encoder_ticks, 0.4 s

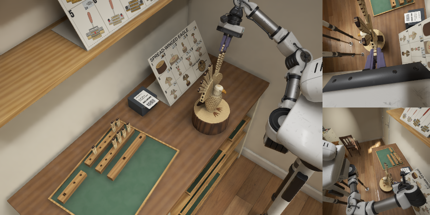R joints 80 106 -67 77 -42 112 105, 645 -229 1240, -4 54 -84, 100 6 -1, 6. Torso joints 670. Base. Camera 180 837 2209, 39 -50 -78, -80 -60 -1
2958,3258,1288,2919,1568,3324,3240,6,670,0,0,2048

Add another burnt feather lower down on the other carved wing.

2988,3246,1297,2965,1578,3306,3255,0,670,0,0,2048
